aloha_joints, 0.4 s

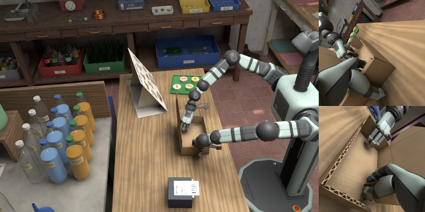R joints 119 13 28 78 1 -21 -68, 618 -78 837, 12 -6 -99, 48 88 1, 16, tips 13 25 105, 18 54 106, 4 53 105, -11 54 102. L joints 115 19 35 72 6 -45 -100, 584 100 836, 12 3 -99, 4 100 4, 58, tips 12 -3 105, 17 -71 105, 3 -76 105, -11 -70 102. Torso joints 618. Base. Camera 831 1120 2069, -4 -75 -65, -99 9 -5
[2.011, 0.329, 0.616, 1.249, 0.105, -0.791, -1.744, 0.72, 0.012, -0.003, 0.105, 0.017, -0.071, 0.105, 0.003, -0.076, 0.105, -0.011, -0.070, 0.102, 2.083, 0.229, 0.490, 1.354, 0.009, -0.375, -1.180, 0.20, 0.013, 0.025, 0.105, 0.018, 0.054, 0.106, 0.004, 0.053, 0.105, -0.011, 0.054, 0.102, 0.618, 0.000, 0.000, 0.000]

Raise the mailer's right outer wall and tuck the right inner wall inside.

[1.985, 0.308, 0.599, 1.237, 0.113, -0.771, -1.750, 0.73, 0.012, -0.002, 0.105, 0.017, -0.071, 0.106, 0.003, -0.077, 0.105, -0.011, -0.070, 0.102, 2.115, 0.250, 0.478, 1.343, -0.014, -0.453, -1.216, 0.25, 0.013, 0.023, 0.105, 0.018, 0.056, 0.106, 0.004, 0.055, 0.105, -0.011, 0.056, 0.102, 0.617, 0.000, 0.000, 0.000]
